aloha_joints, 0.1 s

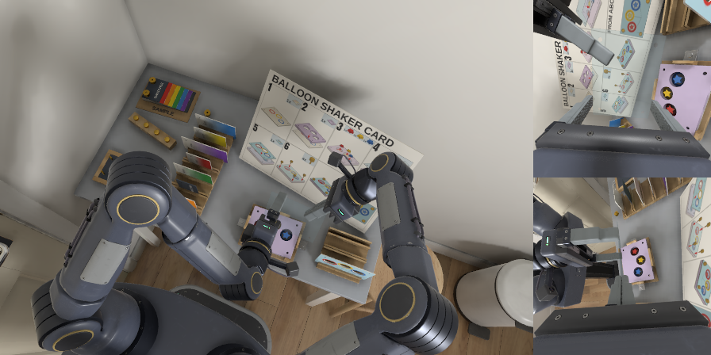R joints 15 45 18 77 0 86 104, 467 -151 182, -44 50 -75, 87 0 -50, 0. L joints -36 56 20 119 64 -73 52, 441 -74 157, 86 0 -50, -50 -1 -86, 104. Torso joints 533. Base. Camera 177 -126 1109, 33 11 -94, 41 -91 4
[-0.631, 0.977, 0.353, 2.072, 1.116, -1.281, 0.914, 0.95, 0.257, 0.791, 0.318, 1.340, -0.001, 1.493, 1.817, 0.00, 0.533, 0.000, 0.000, 0.000]

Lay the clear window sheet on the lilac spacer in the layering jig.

[-0.631, 0.976, 0.353, 2.073, 1.116, -1.280, 0.913, 0.92, 0.257, 0.791, 0.318, 1.338, -0.001, 1.494, 1.817, 0.14, 0.533, 0.000, 0.000, 0.000]
